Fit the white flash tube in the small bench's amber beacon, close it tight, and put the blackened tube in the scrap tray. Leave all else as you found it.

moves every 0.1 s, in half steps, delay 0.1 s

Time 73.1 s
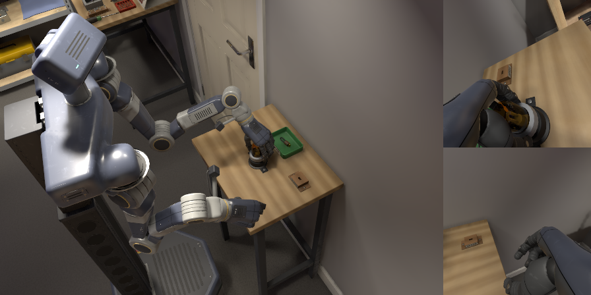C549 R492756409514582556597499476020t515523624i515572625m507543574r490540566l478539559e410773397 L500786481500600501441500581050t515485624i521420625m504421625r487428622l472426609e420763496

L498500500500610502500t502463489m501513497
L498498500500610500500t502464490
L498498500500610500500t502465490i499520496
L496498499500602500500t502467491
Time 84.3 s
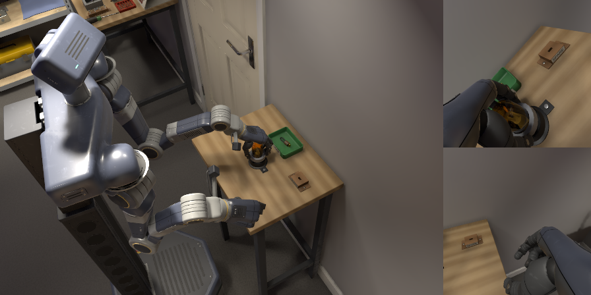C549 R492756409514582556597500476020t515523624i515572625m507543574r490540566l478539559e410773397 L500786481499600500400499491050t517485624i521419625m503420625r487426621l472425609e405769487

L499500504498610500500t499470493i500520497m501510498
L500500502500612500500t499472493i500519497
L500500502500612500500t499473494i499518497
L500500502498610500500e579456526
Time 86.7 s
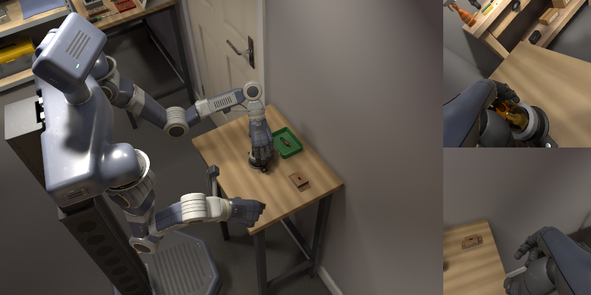C549 R492756409514582556597500476020t515523624i515572625m507543574r490540566l478539559e410773397 L500786482500600500475500597068t515495624i521412626m504412626r487412621l473413609e428757499

L498498500500390500500l500499500
L498498498500390498500e427536463
L498498500500390498500l500499500
L498498500500390500500l500498500
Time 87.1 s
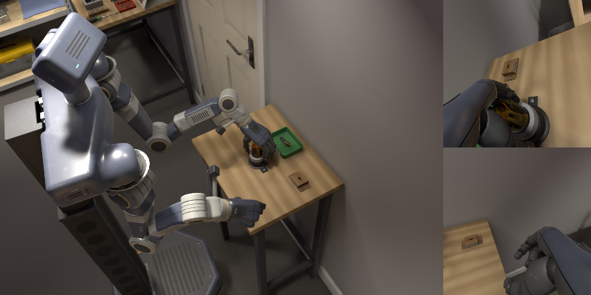C549 R492756409514582556597500476020t515523624i515572625m507543574r490540566l478539559e410773397 L500787482500600500411500546067t515494624i521412625m504412626r487412621l473412609e410768492

L498498498500390500500
L500498498500390500500
L500498498500388500500
L500498498500388500500
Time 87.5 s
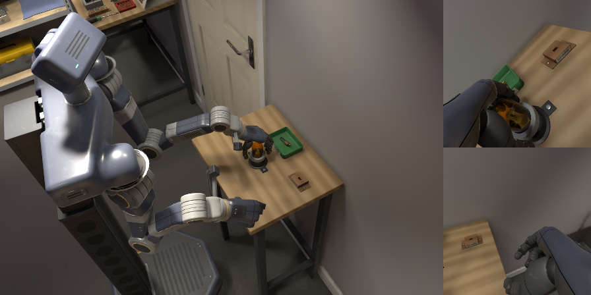C549 R492756409514582556597500476020t515523624i515572625m507543574r490540566l478539559e410773397 L500786482500600499406500465067t515494624i521412625m504412626r487412621l473410609e405769487

L498498498502390500500
L498498500502390502500
L498498498500388502500
L498498498500390502500
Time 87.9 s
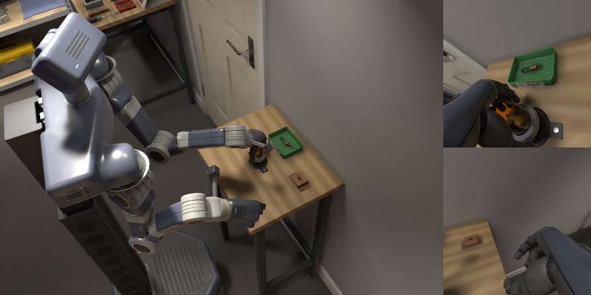C549 R492756409514582556597500476020t515523624i515572625m507543574r490540566l478539559e410773397 L500786482501600499473500404067t515494624i521412625m504412626r487412621l473410609e420760475

L498498500500404502500
L496498499500422500500
L496498501500444500500
L498496502500462500500
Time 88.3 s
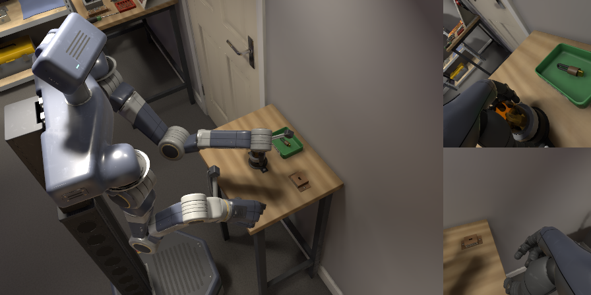C549 R492756408514582556597500476020t515523624i515572625m507543574r490540566l478539559e410773397 L500786481500600500532500405067t515494624i521412625m504412626r487412621l473410609e432748469

L498498502500480500500
hold
hold
hold
Lt500492500i500508500m500508500r500509500l500507500
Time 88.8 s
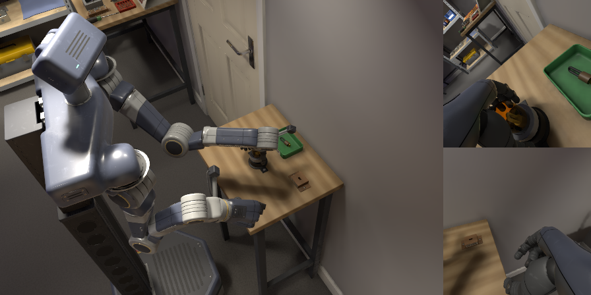C549 R492756408514582556597500476020t515523624i515572625m507543574r490540566l478539559e410773397 L500786481500600500541500409067t515494624i521412625m504412626r487412621l473410609e434745468

Lt500488500i500511500m500512500r500512500l500511500
Lt500488500i500511500m500512500r500511500l499511500
L498498502500508500500t500496500i500501500m500500499r500503500l499502500
L498498502500546500500t501481497i500508499m500501499r500499500l500499500
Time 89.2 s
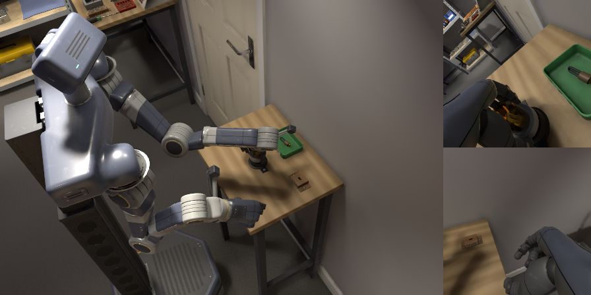C549 R492756408514582556597500476020t515523624i515572625m507543574r490540566l478539559e410773397 L500786482500600500540500408053t515488625i521420626m504421626r487424621l472422609e434745468

L498500502500588498500t502465491i500516497m501506497
L496500501500606498500t503459488i499521496m501510498
L495498503500610500500m501510498
L497500506500610500500t503459486i499526494m501515497r500504500l500505500
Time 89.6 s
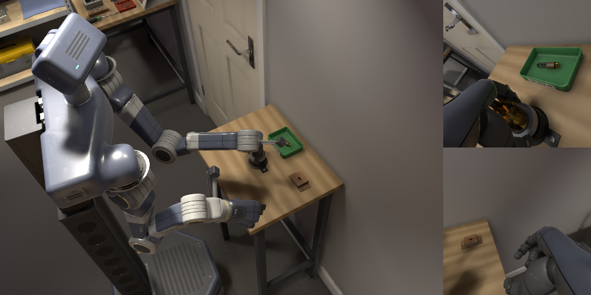C549 R492756408514582556597500476020t515523624i515572625m507543574r490540566l478539559e410773397 L500786481500600500477500403050t516484624i521419625m504420625r487422621l473420609e423758473

L497500504500610500500
L497500504500612500500t502460487i499525495
L499500504500612498500t501462488i499524495m501514497
L499500504500610498500t500465490i499522496m501513498
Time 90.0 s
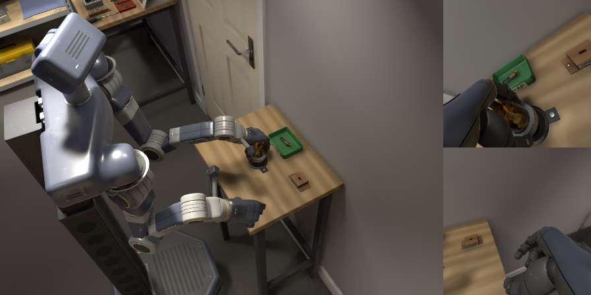C549 R492756409514582556597500476020t515523624i515572625m507543574r490540566l478539559e410773397 L500786481499600500412499452050t517484624i522420625m504420625r487426621l473425609e408768483

L499500504498610500500t500468492i499520497m500512498
L499500504498610500500t500471493i499519497m500511498
L500500502498610500500t500473494i499518497
L500500502498610500500t500474494i499517497m501510498e556478521
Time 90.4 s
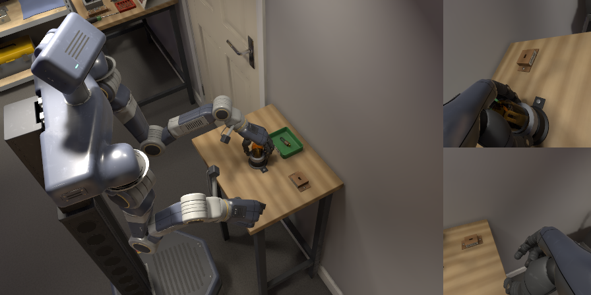C549 R492756409514582556597500476020t515523624i515572625m507543574r490540566l478539559e410773397 L500786481500600500409500541050t516485624i522420626m503420625r487426621l473425609e408768492

L500500502498612500500t500475494
L500500502498612500500t500472494i499518497
L500500502500610500500t500468492i499519497m501511498
L498498502500610500500t501464490i499521496m501512497
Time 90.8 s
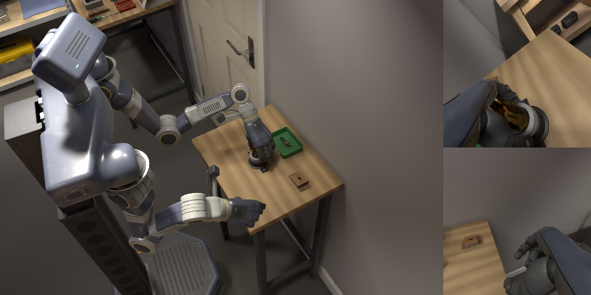C549 R492756409514582556597500476020t515523624i515572625m507543574r490540566l478539559e410773397 L500787481500600500460500592050t516485624i522420625m504420625r487426621l473425609e420763496

L498498500498612500500t501463489i498522496
L500498500500612502500
L498498500500602500500
L498498500500564500500
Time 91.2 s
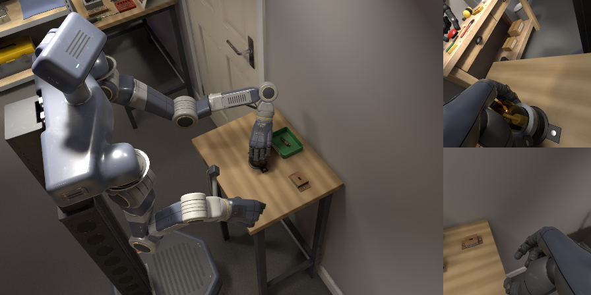C549 R492756409514582556597500476020t515523624i515572625m507543574r490540566l478539559e410773397 L500787482501600500548500588050t516485624i521420625m504420625r487426621l473425609e441742501

Lt501465490i499522496
Lt501466491i499521496
hold
Lt501468492m501512498
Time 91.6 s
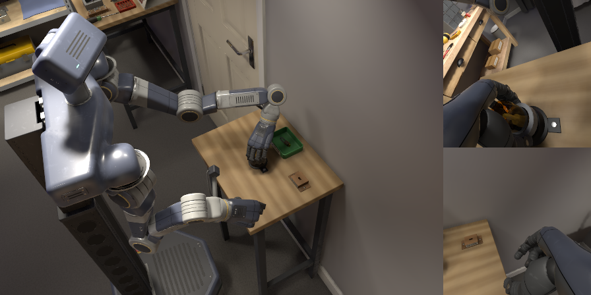C549 R492756409514582556597500476020t515523624i515572625m507543574r490540566l478539559e410773397 L500787482500600500556500583050t516485624i521420625m504420625r487426621l473425609e443739501

Lt501469492i499520497
Li499519497m501511498
L498498498t501470493
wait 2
Lt500485498i499510499m500506499
L498498498500502500500t500499500i500499500m500500501
Lt500501500i500498500m500498500r500498500l500498500
L498498500500492500500t500502500i500497500m500497500r500497500l500497500
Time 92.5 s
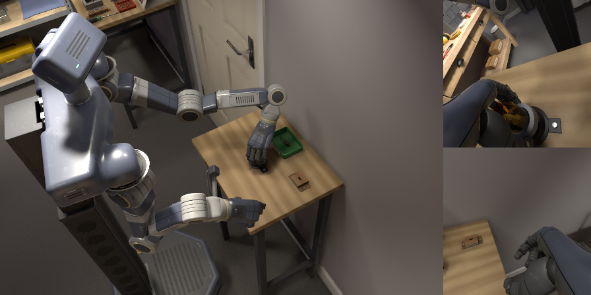C549 R492756409514582556597500476020t515523624i515572625m507543574r490540566l478539559e410773397 L500787481500600500557500582053t516487625i521419626m504419626r487426621l473425609e443739501

L498500500500452500500t499503500i500497500m500496500r500495500l500495500
L496500499500412500500t499509499i500493500m500493500r500489500l500489500
L494500501500394500500t499509500r500489500l500489500
L496498501500390500500t500504500i500498500m500498500l500492499
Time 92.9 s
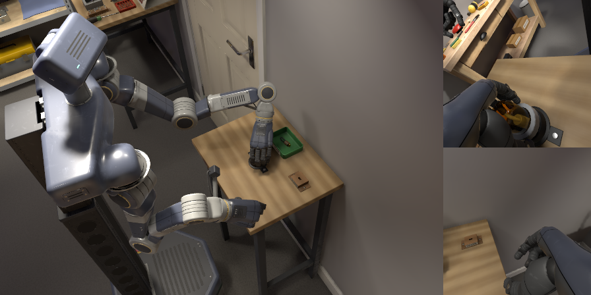C549 R492756408514582556597500476020t515523624i515572625m507543574r490540566l478539559e410773397 L500787481500600500516500599065t515493624i522413626m504413626r487417622l472415610e437748501

L498498502500388500500
L498498500500390500500t500498500e419558463
L498498500500390500500t500498500
L498498500500390500500
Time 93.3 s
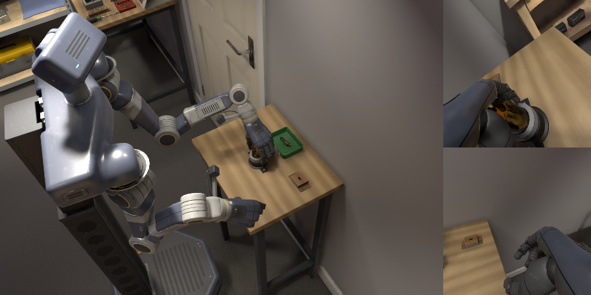C549 R492756409514582556597500476020t515523624i515572625m507543574r490540566l478539559e410773397 L500787481500600500437500578068t515495624i521412626m504413626r487412621l473413610e418763496

L498498500500390498500
L498498498500390500500
L500498498500390500500
L500498498500390500500
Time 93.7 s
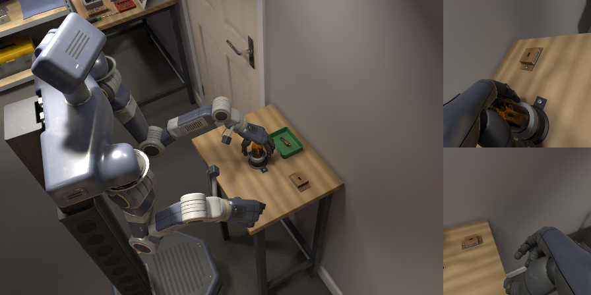C549 R492756409514582556597500476020t515523624i515572625m507543574r490540566l478539559e410773397 L499787482500600499400500506067t515494624i521412626m504413626r487412621l473414610e405770490

L500498498500390500500
L500498498502390500500
L498498498502388502500
L498498498500388502500
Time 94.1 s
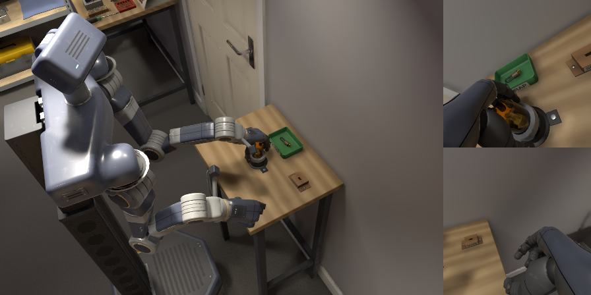C549 R492756409514582556597500476020t515523624i515572625m507543574r490540566l478539559e410773397 L500787482501600499428500430067t515494624i521412626m504413626r487412621l473414610e409768483

L498498498500388502500
L498498500502392502500
L498496500502406502500
L498496500500422500500
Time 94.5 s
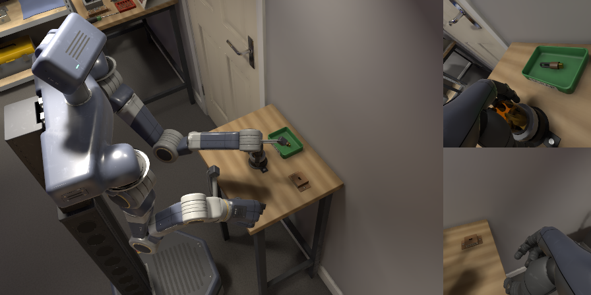C549 R492756408514582556597500476020t515523624i515572625m507543574r490540566l478539559e410773397 L500787481500600500502500400067t515494624i521412626m504413626r487412621l473414610e424757472

L496496501500442500500
L496498501500462500500
L498498502500482500500
L498498502500494500500
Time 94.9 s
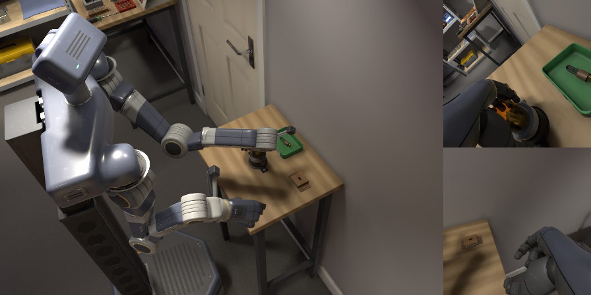C549 R492756408514582556597500476020t515523624i515572625m507543574r490540566l478539559e410773397 L500787481500600500540500408067t515494624i521412626m504413626r487412621l473414610e434746468

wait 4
L498500502
L497500504
hold
hold
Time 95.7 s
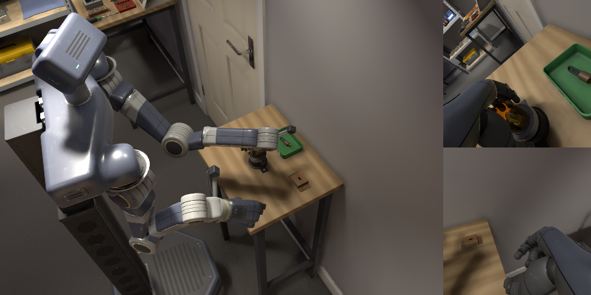C549 R492756408514582556597500476020t515523624i515572625m507543574r490540566l478539559e410773397 L500787482500600500541500409067t515494624i521412626m504413626r487412621l473414610e434745468

hold
Lt500492500i500508500m500509500r500509500l499504499
Lt500488500i500511500m500512500r500512500l499508499
Lt500488500i500511500m500512499r500512500
Lt500502500m500502499r500505500l500508499
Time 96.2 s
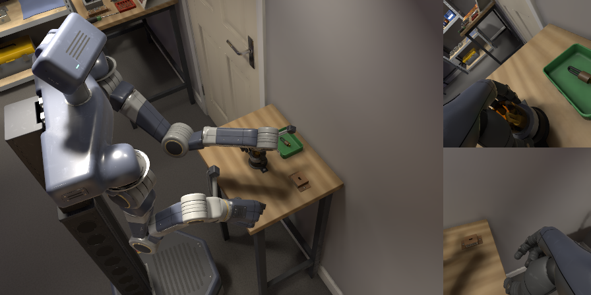C549 R492756408514582556597500476020t515523624i515572625m507543574r490540566l478539559e410773397 L500787481500600500541500409053t515488625i522420626m504421626r487422622l472420609e434745469

Lt501486498i499507499m500504498r500502500l500503500
L498498502500508500500t502468493i499514497m501508497
L498500500498544500500t504456487i499521495m501512497
L498498502500582498500
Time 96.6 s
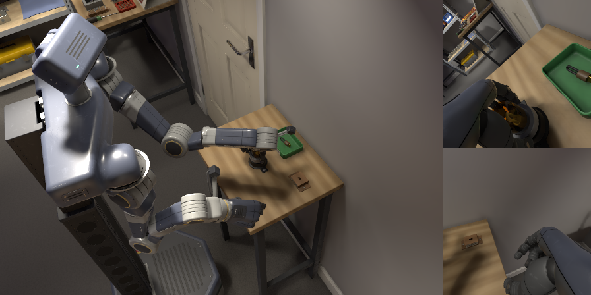C549 R492756408514582556597500476020t515523624i515572625m507543574r490540566l478539559e410773397 L500787481500600499534500406051t515487624i521421625m504421625r487425622l472424609e434746469

L497498504500600498500t503458487i499525495m501515497r500503500l500502500
L497500504500604500500
L499500504500606500500
L499500504500606500500
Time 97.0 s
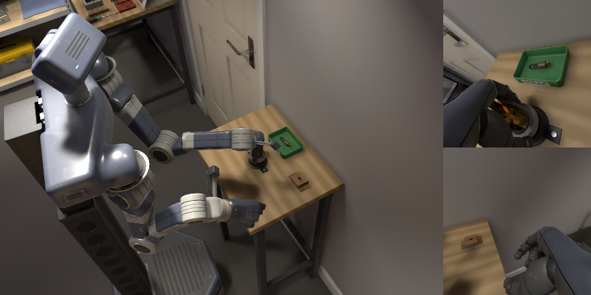C549 R492756408514582556597500476020t515523624i515572625m507543574r490540566l478539559e410773397 L500787481500600499461499408050t516486624i521421625m504422625r487428622l472426609e420761475

L498500502500604498500
L498500502498604498500
L498500502498604500500
L500500502500604500500
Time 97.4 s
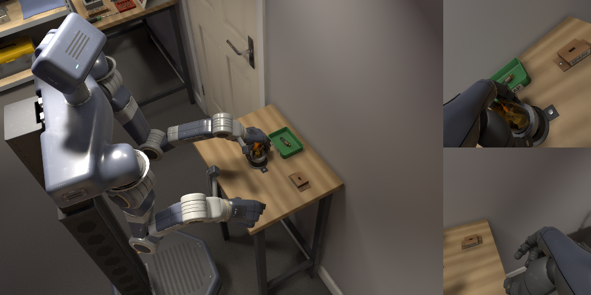C549 R492756409514582556597500476020t515523624i515572625m507543574r490540566l478539559e410773397 L500787481500600500404500472050t516485624i521420626m504421626r487428622l472426609e405769487

L500500502500604500500
L498500502498602500500e522494517
L500500502498586500500
L500500502498570500500
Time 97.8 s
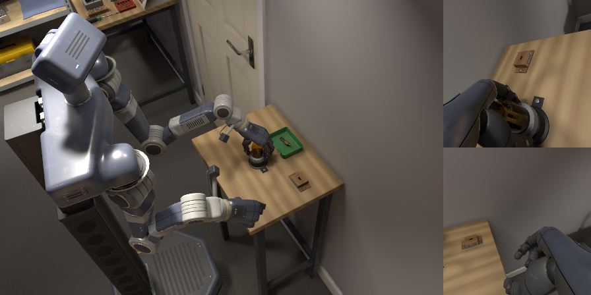C549 R492756409514582556597500476020t515523624i515572625m507543574r490540566l478539559e410773397 L500787482500600501410500543050t517485624i521420626m504421626r487428622l472426609e408769491

L498498502498562500500
L498498502498560500500
L498498502500558500500
L498498500500558500500
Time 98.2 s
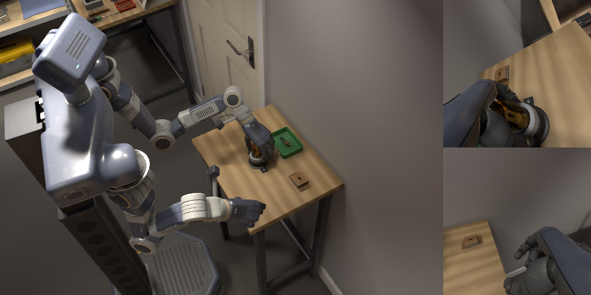C549 R492756409514582556597500476020t515523624i515572625m507543574r490540566l478539559e410773397 L500787482501600500438500578049t518485624i520420626m503422626r487428622l472426609e416765495

L498498500500560500500t498459487i500526494m501515496
L496498499500562500500
L496498499500562500500
L494498499500560500500t492460487i501527494
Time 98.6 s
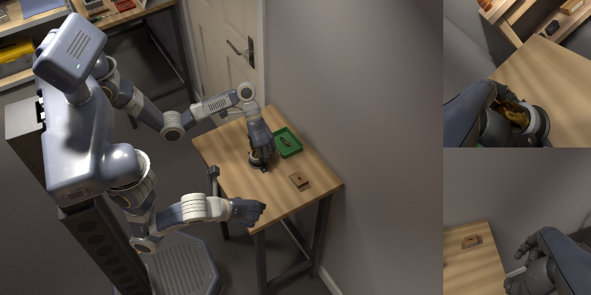C549 R492756409514582556597500476020t515523624i515572625m507543574r490540566l478539559e410773397 L500787482501600500471500596048t523484624i519419626m502423626r487428622l472426609e423760498

L496498499500478500500t489460486
Lt487460486i502529493
Lt490459486i501527494
hold
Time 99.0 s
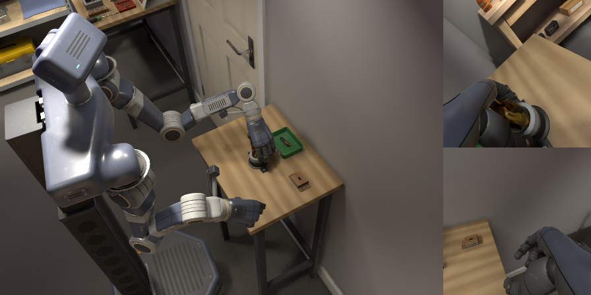C549 R492755409514582556597499476020t515523624i515572625m507543574r490540566l478539559e410773397 L500787482501600500466500594049t516484624i521419626m503422626r487428622l472426609e423760498

hold
L498498500t497479496i500514498m501508498
Lt499500500i499500500m499500500
Lt500501500i499499500m500499500r500498500l500498500
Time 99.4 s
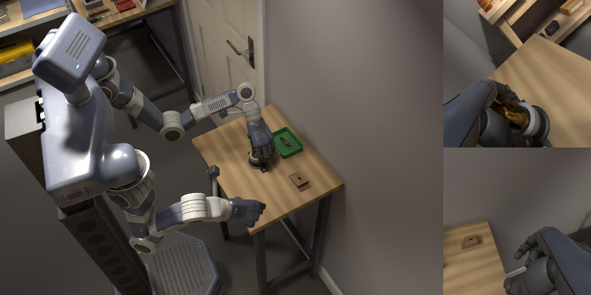C549 R492756409514582556597500476020t515523624i515572625m507543574r490540566l478539559e410773397 L500787482501600500466500594051t517486624i521419626m503421626r487428622l472426609e423760498

Lt499502500i500497500m500497500r500497500l500497500
Lt499502500i500497500m500496500r500495500l500495500
Lt499509499i500492500m500493500r500488500l500489500
L498488500500498500500t499515499i500485500m501486500r500481500l500482498
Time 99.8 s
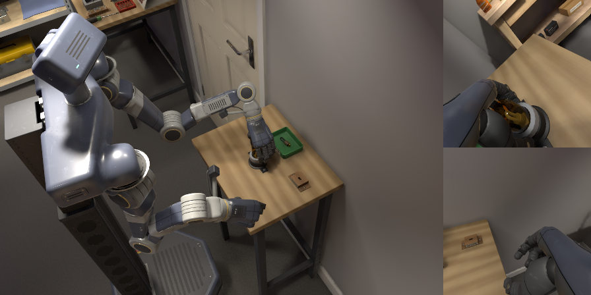C549 R492756409514582556597500476020t515523624i515572625m507543574r490540566l478539559e410773397 L500787482501600500467500594060t516490624i520414626m503416626r487422622l472419609e424760498

L498476500500492500500t499517499i501483499m501483499r500482500l500481496
L498456500500484500500t499511500i500492500m501489499r500486500
L496440499500480500500i500499500
L494430499500476500500t500500501
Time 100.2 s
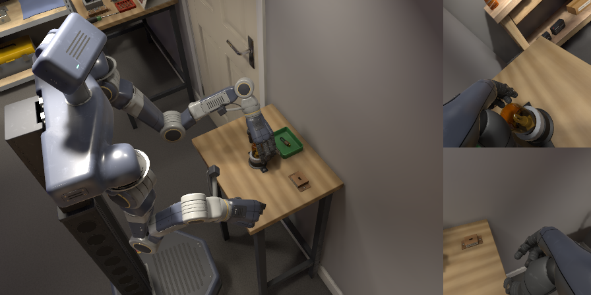C549 R492756409514582556597500476020t515523624i515572625m507543574r490540566l478539559e410773397 L500780482501600500459500591091t515506624i521399625m504401625r487402622l472403606e424760498

L488432500498476498500
L473442506497476491500
L456454512496478483500
L439464517494480475500
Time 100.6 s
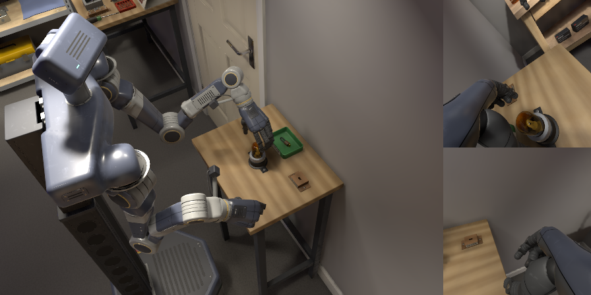C549 R492756409514582556597500476020t515523624i515572625m507543574r490540566l478539559e410773397 L495765483508600499442505581090t515506625i521401626m504401625r487401622l472402606e420762497

L428472519492480471500
L424476519492480471500
L422476519492482471500
L424476519493482469500
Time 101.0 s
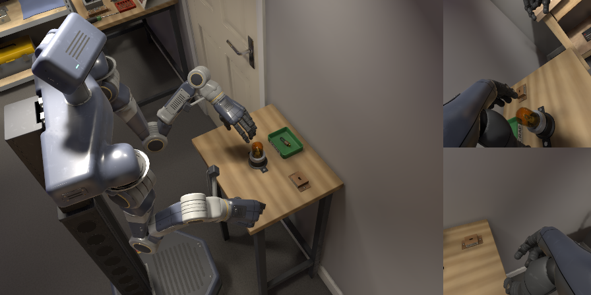C549 R492756409514582556597500476020t515523624i515572625m507543574r490540566l478539559e410773397 L482760486528596496435522572090t515505625i521401626m504401625r487401622l472402606e405770495

L424478519493480469500
L427478517492482471500
L433480516494484473500
L450486513495488479500
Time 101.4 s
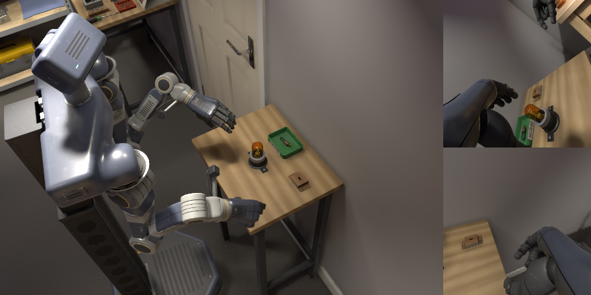C549 R492756409514582556597500476020t515523624i515572625m507543574r490540566l478539559e410773397 L465754490552585497433543560090t515505625i521401626m504401625r487401622l472402606e371773489

L466490509498492488500
L485496504499496494500
L496500499
hold
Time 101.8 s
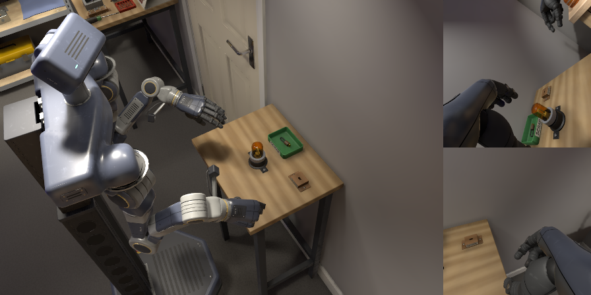C549 R492756409514582556597500476020t515523624i515572625m507543574r490540566l478539559e410773397 L461753491558582498433548557090t515505625i521401626m504401625r487401622l472402606e362771487

hold
hold
hold
hold
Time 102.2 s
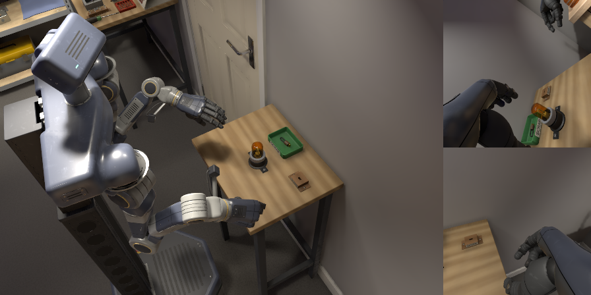C549 R492756409514582556597500476020t515523624i515572625m507543574r490540566l478539559e410773397 L461753491558582498433548557090t515505625i521401626m504401625r487401622l472402606e362771487

hold
hold
hold
hold
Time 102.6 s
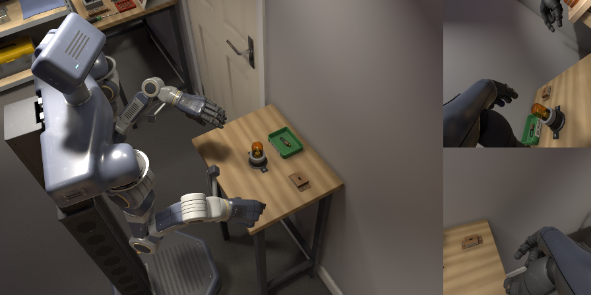C549 R492756409514582556597500476020t515523624i515572625m507543574r490540566l478539559e410773397 L461753491557582498433548557090t515505625i521401626m504401625r487401622l472402606e362771487

hold
hold
hold
hold
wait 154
done
